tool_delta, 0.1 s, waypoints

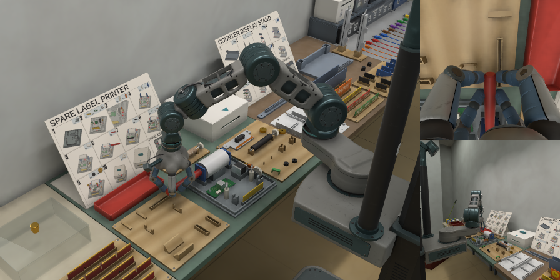R -100 1077 1268, 0 100 1, -3 -1 100, 30, tips 0 -24 157, 25 0 157, 0 25 157, -25 0 157. Base. Camera 1130, 1 58 82, 100 -2 0

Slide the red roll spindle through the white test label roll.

R473527500501500499486t500518491i471500483m502472484r527500484 B500500500
